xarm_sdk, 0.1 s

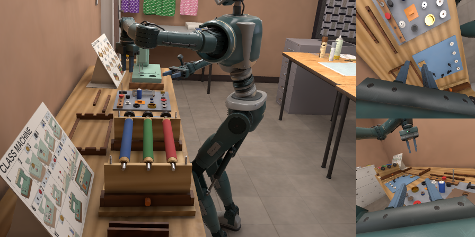R 392 -48 143, 16 99 0, 99 -16 0, 49. L 448 278 233, -1 0 -100, -99 16 1, 32. Base. Camera -472 1685 651, 39 -85 -37, -90 -43 5
right.set_servo_cartesian([391.7, -48.4, 142.5, -41.6, -89.7, -57.8])
right.set_gripper_position(378)
left.set_servo_cartesian([448.2, 278.0, 233.5, 179.6, -0.2, -99.2])
left.set_gripper_position(247)
base.move(0.0, 0.0, 0.0)

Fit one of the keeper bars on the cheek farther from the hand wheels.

right.set_servo_cartesian([392.3, -49.4, 142.1, -41.9, -89.6, -57.5])
left.set_servo_cartesian([461.2, 272.5, 223.5, 180.2, -1.1, -96.2])
base.move(0.3, -0.6, -0.1)
